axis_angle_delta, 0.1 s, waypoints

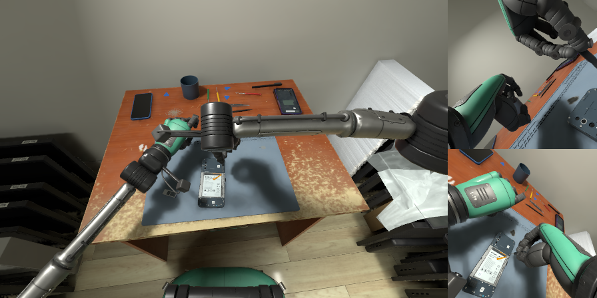R 433 10 846, -9 -7 -99, 100 -3 -9, 0, tips 13 38 124, 21 48 122, 4 54 123, -9 33 67, -19 34 62. L 549 95 824, 73 -26 -63, -52 38 -76, 10, tips 17 -29 107, 18 -65 108, 6 -43 74, -10 -40 66, -21 -40 60. Base. Head 0 44. Camera 148 0 1258, 60 0 -80, 0 -100 0

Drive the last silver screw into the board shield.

right position: 0.0 -0.1 0.2; rotation: 0.01 -0.01 1.00 3.3; gripper: 0.0; thumb: -0.2 0.8 -0.3; index: 0.0 -0.1 0.0; middle: 0.1 -0.6 -0.3; ring: 0.0 0.0 0.0; little: 0.1 0.0 0.0
left position: 0.0 0.0 0.0; gripper: 1.0; thumb: 0.0 0.0 0.0; index: 0.0 0.1 0.0; middle: 0.0 0.0 0.0; ring: 0.0 0.0 -0.1; little: -0.1 0.0 -0.1
base: 0.1 0.0 0.0
head: 0.1 0.0
